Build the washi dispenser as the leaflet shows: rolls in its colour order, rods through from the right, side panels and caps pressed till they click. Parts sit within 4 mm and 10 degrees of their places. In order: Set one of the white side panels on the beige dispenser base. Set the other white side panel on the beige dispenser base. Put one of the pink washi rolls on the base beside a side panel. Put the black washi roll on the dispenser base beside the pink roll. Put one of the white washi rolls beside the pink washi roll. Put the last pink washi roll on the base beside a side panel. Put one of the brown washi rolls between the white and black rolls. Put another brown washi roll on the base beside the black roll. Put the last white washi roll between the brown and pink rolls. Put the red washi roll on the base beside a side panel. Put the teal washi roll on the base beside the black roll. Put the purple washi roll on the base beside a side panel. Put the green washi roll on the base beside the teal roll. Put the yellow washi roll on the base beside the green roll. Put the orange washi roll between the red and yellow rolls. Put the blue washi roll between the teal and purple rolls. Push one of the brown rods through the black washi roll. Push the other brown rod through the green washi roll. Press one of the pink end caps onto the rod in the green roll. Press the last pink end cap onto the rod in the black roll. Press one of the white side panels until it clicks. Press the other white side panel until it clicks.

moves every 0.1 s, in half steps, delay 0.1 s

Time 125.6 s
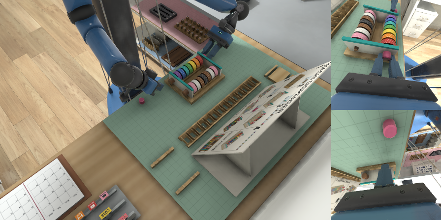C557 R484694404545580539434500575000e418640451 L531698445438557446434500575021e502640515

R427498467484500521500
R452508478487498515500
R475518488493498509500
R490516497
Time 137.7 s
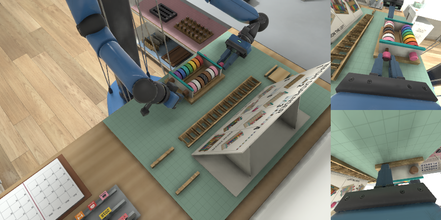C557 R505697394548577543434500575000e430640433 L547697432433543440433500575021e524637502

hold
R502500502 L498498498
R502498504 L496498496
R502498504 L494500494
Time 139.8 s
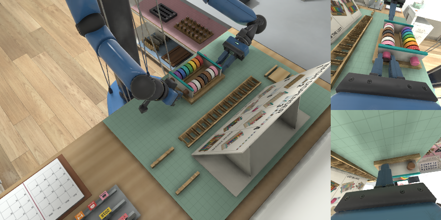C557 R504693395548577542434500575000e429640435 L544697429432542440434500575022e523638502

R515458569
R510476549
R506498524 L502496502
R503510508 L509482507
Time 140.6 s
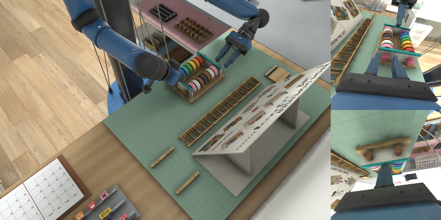C557 R507686409548576543434500575000e423640442 L546691431432543440434500575036e521638504

L440470509
L446486506
L466500505
R500506502 L484508501
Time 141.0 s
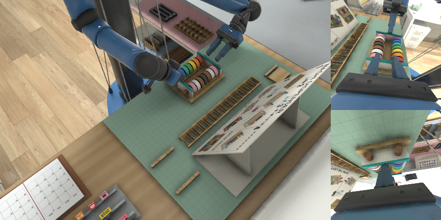C557 R507686409549576543434500575000e423640442 L535685433432543440434500575036e509640510

L496510500
L500508500
hold
L500504500
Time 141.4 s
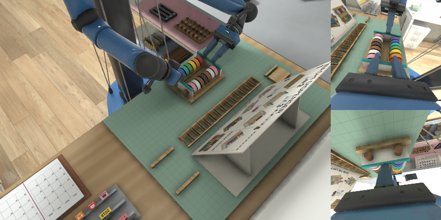C557 R507686409549576542434500575000e423640442 L534686433432542440434500575036e509640510

hold
R500502500 L502500500
R498486498500498502500 L504482502502500498500
R495468492498498504535 L508464501502500494500
R486466477493500509500 L518466505503498486500
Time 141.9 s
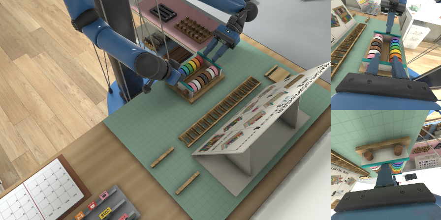C557 R507685409548577543433500575000e423641442 L534684433432542440434500575036e508640511

R477476462489500513500 L529478510506498479500
R468480444483500519500 L543484515508498473500
R461482431480500524500 L556484518510498467500
R461484431480500524500 L560484518511496465500
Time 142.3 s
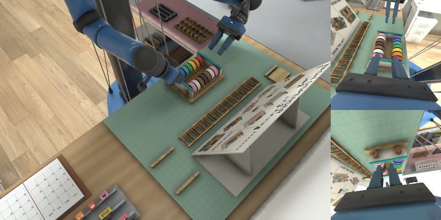C557 R502679401540584536433500575028e426640439 L540678436440555441433507574036e507640512

R467486438481500519500 L557486516512496467500
R479492463489500513500 L543490513510498469500
L529492510508498473500
R498500500 L514496505505498484500
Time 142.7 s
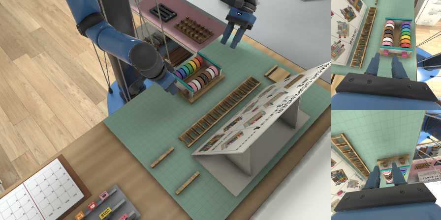C557 R496676389528593525434500575035e429640434 L552675439458572445434518573036e508640511

hold
hold
hold
hold
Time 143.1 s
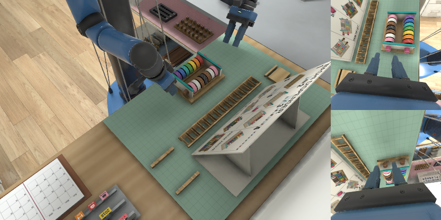C557 R495676389527593525434500575035e430640434 L554675440464576446435521573036e507640512

hold
L498500502
hold
hold
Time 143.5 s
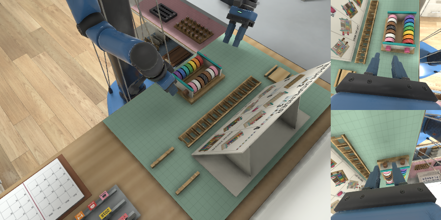C557 R495676389527593525434500575035e430640434 L554675440464576446435521573036e507640512

hold
hold
hold
hold
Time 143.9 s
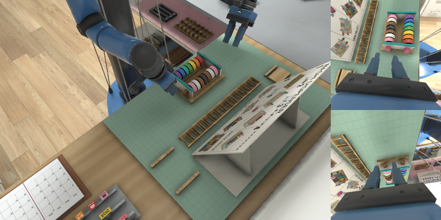C557 R495676389527593525434500575035e430640434 L554675440464576446435521573036e507640512

hold
hold
hold
hold
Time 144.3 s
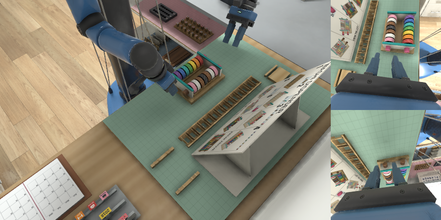C557 R495676389527593525434500575035e430640434 L554675440464576446435521573036e507640512

done
